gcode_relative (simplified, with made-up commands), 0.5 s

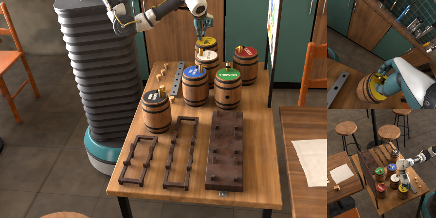R 468 -280 179, 1 2 -100, 39 92 2, 31, tips 15 24 125, 24 70 125, 6 70 125, -10 41 62, -21 39 56. Base. Camera 235 -1785 918, 1 80 -60, 99 -8 -10

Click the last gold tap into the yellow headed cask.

G91 G1 X7.8 Y19.2 Z23.1 A0.0 B0.0 C0.0 S33.4
M100 (ring) 0.1 -0.1 3.8
M100 (little) 0.1 -0.6 2.0
